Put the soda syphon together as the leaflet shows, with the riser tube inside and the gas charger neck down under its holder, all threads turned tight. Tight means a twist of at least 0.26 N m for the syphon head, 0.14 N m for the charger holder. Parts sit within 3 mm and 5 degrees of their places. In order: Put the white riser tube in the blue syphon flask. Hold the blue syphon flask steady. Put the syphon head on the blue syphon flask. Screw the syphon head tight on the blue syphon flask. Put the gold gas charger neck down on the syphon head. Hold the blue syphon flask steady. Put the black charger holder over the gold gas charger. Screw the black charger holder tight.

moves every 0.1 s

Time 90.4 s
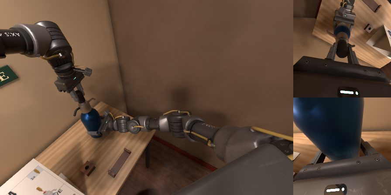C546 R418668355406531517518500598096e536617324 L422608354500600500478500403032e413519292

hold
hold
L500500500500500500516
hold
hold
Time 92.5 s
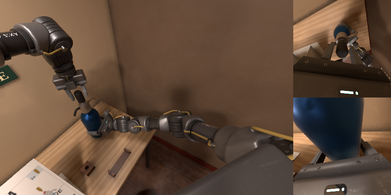C546 R418668355406531517518500598096e537617325 L422608354500600501587500549048e410527294

L500500500500437500500e502498500
L500500499500437500500e502498501
L500500499500437500500e501500501
L500500500500437500500e501501501
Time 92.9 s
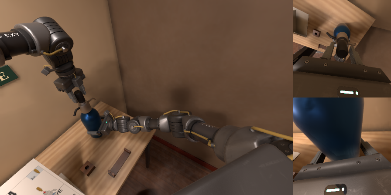C546 R418668355406531517518500598096e536617324 L422608354500600500521500598048e410526294

L500500500500438500500e502501501
L500500500500437500500e502499500
L500500499500437500500e501499500
L500499499500437500500e499501500
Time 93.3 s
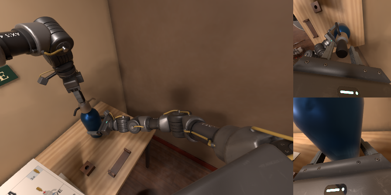C546 R418667355406531517518500598096e537617325 L422608354499600500442500582048e410526294

L500500500500438500500e500502501
L500500500500438500500e500501500
L500501500500438500500e501499500
L500500500500440500500
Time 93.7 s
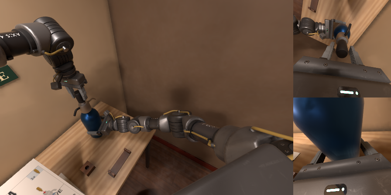C546 R418667355406531517518500598096e537617325 L422608354500600500401500513048e410526294

L500499500500455500500e499501500
L500500500500472499460
L500500500500488500460e501496499
L500500500500496500460
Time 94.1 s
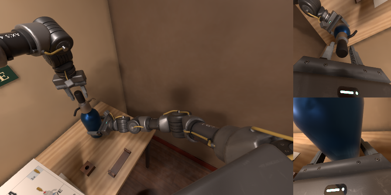C546 R418668355406531517518500598096e536617324 L422608354500600500405500470048e410527294

L501499500500500500460
L500499499500501500468
hold
L500499499500502500500
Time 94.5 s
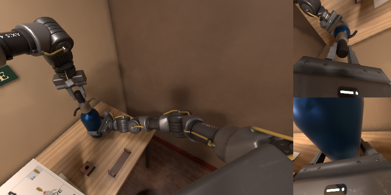C546 R418668354406531517518500598096e537617324 L422608354500600500405500469032e410526294

L500500500500513500500
L500500500500527500500
L500500500500543500500
L500500499500554500500
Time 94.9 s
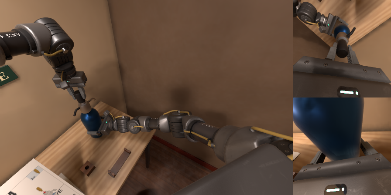C546 R418668355406531517518500598096e536617324 L422608354500600500400500491032e411525294

L500500499500561500500
L500500499500563500500e502494499
L500500500500563500500e500500500
L500500500500561500500
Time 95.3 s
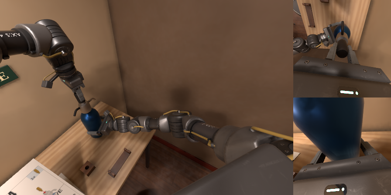C546 R418668355406531517518500598096e536617324 L422608354500600500431500572032e412522293

L500500500500561500500e500500500
L500500499500562500500e499500500
L499500500500562500500e499501500
L499500500500562500500e500499500
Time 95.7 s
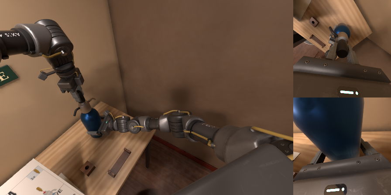C546 R418668355406531517518500598096e537617324 L422608354500600500504500600032e412522293

L500500500500562500500e499501500
L500500500500562500500e499501500
L500500500500562500500
L500500500500562500500e500499500
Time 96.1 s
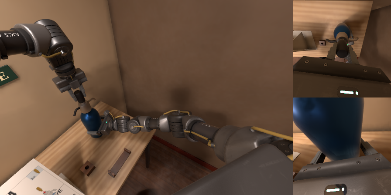C546 R418667355406531517518500598096e537617325 L422608354500600500576500565032e411522293

L500500500500562500500e499501500
L500500500500562500500e498502500
L500500500500563500500e500500500
L500500500500562500500e500500500
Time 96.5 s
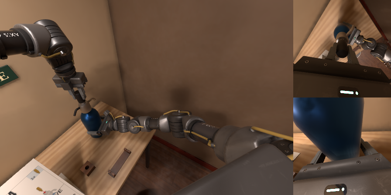C546 R418668355406531517518500598096e537617324 L422609354500600500600500499032e411522293

L500500500500562500500e500500500
L500500500500562500500e500500500
L500500500500562500500e500501500
L500500500500562500500e500501500
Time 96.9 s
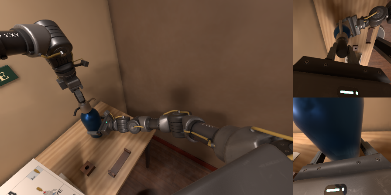C546 R418668355406531517518500598096e537617324 L422609354500600500559500420032e411522293

L500500500500562500500e500501500
L501500500500559500500
L501500500500545500500
L501500500500529500500
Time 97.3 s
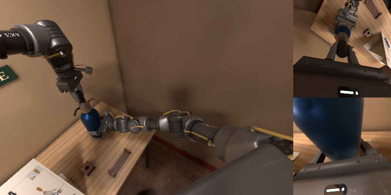C546 R418668355406530517518500598096e537617325 L422609354500600500489500401032e412521293

L500500500500514500500
hold
hold
hold
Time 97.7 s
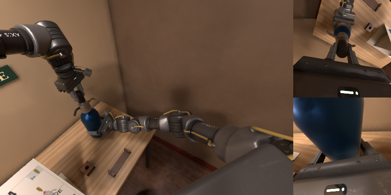C546 R418668355406531517518500598096e537617325 L422609354500600500476500403032e412520292

L501500500500500500517
hold
hold
hold
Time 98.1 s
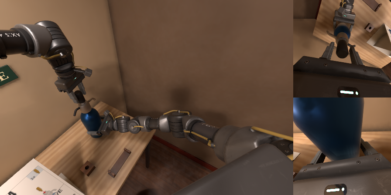C546 R418667355406531517518500598096e537617324 L422609354500600500476500403049e413520292

L499500500500494500500
L499499499500484500500
L500499500500468500500
L500499500500453500500
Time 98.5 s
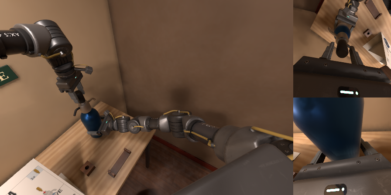C546 R418668355406531517518500598096e537617325 L422608354501600500503500400049e412521293

L500500500500442500500
L500500500500438500500
L500500499500437500500
L500500500500437500500e497506501
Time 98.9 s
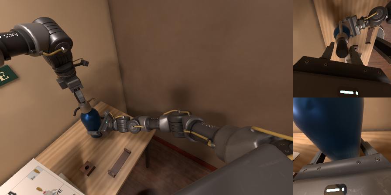C546 R418668355406531517518500598096e537617325 L422608354501600500568500426049e410526294

L500500500500437500500
L500500500500438501500e501500500
L500500499500438500500e501500501
L500500499500438500500e502494499
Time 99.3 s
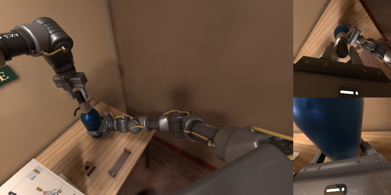C546 R418668355406530517518500598096e537617324 L422609354500600501600500500049e409527294

L500500500500437500500
L500500500500437500500e502500501
L500500500500437500500e502500501
L500500499500438500500e501498500
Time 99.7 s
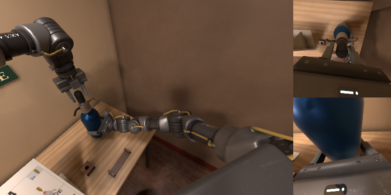C546 R418668355406530517518500598096e537617324 L422609354500600500560500580049e410527294

L500499499500437500500e501499500
L500499500500437500500e501499500
L500499500500437500500e501499500
L500500500500437500500e501501501
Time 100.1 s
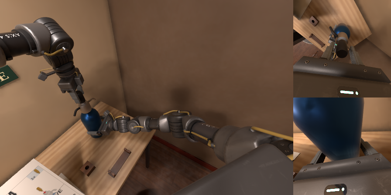C546 R418668355406531517518500598096e536617324 L422609354500600500481500598049e410526294

L500500499500438500500e501501501
L500500500500437500500e501500500
L500500500500438500500e501500500
L501500500500437500500e500501500
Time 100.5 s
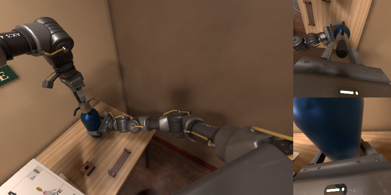C546 R418667355406531517518500598096e537617325 L422608354500600500415500552049e410526294

L500500500500437500500e499501500
L500500499500436500500e499500500
L500500499500447500500
L500500500500465500500
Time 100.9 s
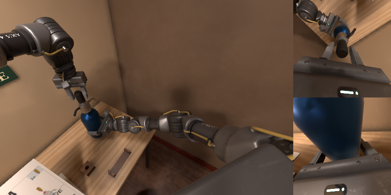C546 R418668355406531517518500598096e536617324 L422609354500600500401500485049e410527294

L500500500500481500460
L500500500500493500460
L500500500500498500460
L500500500500500500465
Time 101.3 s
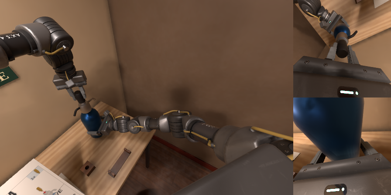C546 R418668355406531517518500598096e536617324 L422609354500600499405500468032e410528294

hold
hold
L500500500500508500500
L500500500500520500500e501493498
L500500500500536500500
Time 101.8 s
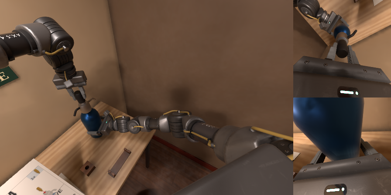C546 R418668355406531517518500598096e536617324 L422609354500600500402500479032e410528294

L500500500500550500500
L500500500500559500500
L500500500500562500500
L500500500500562500500e502494498
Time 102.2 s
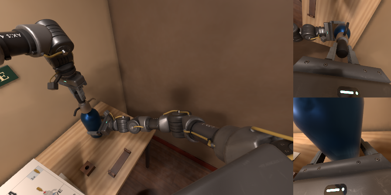C546 R418668355406531517518500598096e536617324 L422609354500600500412500548032e411523293

L500500500500563500500
L500500500500562500500e499501500
L500500500500562500500
L500500500500562500500e499502501
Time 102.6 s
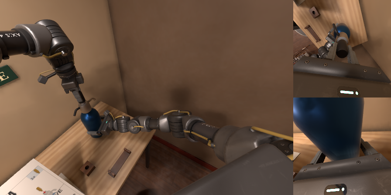C546 R418668355406531517518500598096e537617325 L422609354499600500476500597032e412522293

L500500500500563500500e499501500
L500500500500564500500e498502500
L500500500500563500500e500499500
L500500500500563500500e500500500
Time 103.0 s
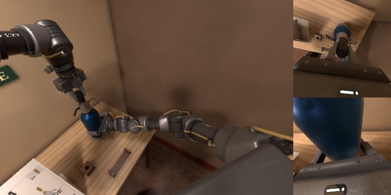C546 R418668355406531517518500598096e537617325 L422609354500600500556500583032e411522293

L500500500500562500500e500500500
L500500500500562500500e500500500
L500500500500563500500e500500500
L500500500500563500500e500500500
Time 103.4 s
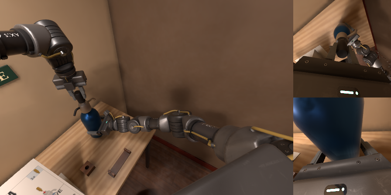C546 R418667355406531517518500598096e537617325 L422609354500600500599500516032e411522293

L500500500500563500500e500500500
L500500500500563500500e500500500
L500500500500563500500e500500500
L500500500500563500500e500500500
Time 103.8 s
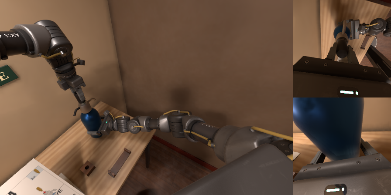C546 R418668355406531517518500598096e536617325 L422609354500600500584500446032e411522293

L500500500500562500500e500501500
L500500500500563500500e501500500
L500500500500563500500
L500500500500552500500
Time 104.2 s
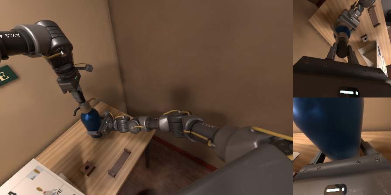C546 R418668355406531517518500598096e537617324 L422609354501600500507500400032e412522293

L500500500500533500500
L500500500500516500500
hold
hold
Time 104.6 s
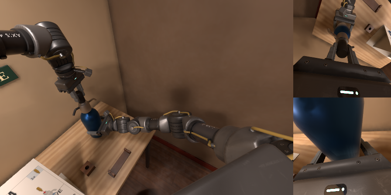C546 R418668355407531519520500598096e537618324 L422609354500600500479500402032e413520292

hold
R500500499500498500514 L500500500500502500525
hold
hold
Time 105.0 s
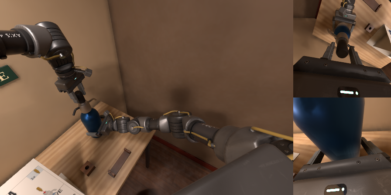C546 R418668355407531518519500598110e537617324 L422609354500600500478500403052e413520292

L500500499
hold
R500499500
R506497499 L500493500
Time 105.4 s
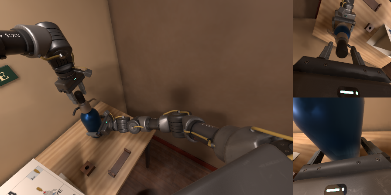C546 R418668355406531517518500598110e536617324 L422609354500600500477500403057e413520292

R517492497 L500482500
R527488495 L501469500
R532486494 L501462499501500500500
R533485494 L502462497504497500500
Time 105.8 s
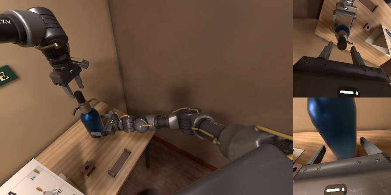C546 R428663353407531518519500598110e547617327 L422598354500600501477501403057e414514290

R534485494 L501467493508494500500e479477481
R534482493 L501477486512490500500
R534479492 L501487480516487499500
R531477494 L501495475518486498500
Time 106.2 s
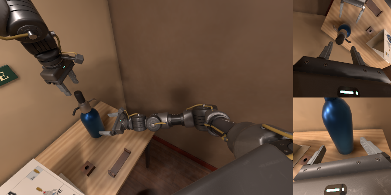C546 R440657350407531518519500598110e563614330 L422590349499599515488514402057e402506281

R524479496 L501499472518486497500
R514485497 L501501474516488497500
R506493499 L500500478512491497500
L499499485507494497500
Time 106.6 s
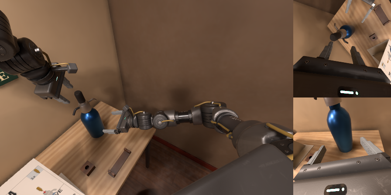C546 R446651350406531518519500598110e572611332 L423589339499593537506537407057e386505271

hold
hold
hold
hold
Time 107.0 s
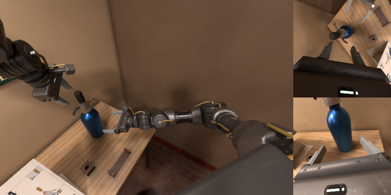C546 R446651349406531517518500598110e572611331 L422589338499593538508538408057e384505268

hold
hold
L499501499
hold
hold
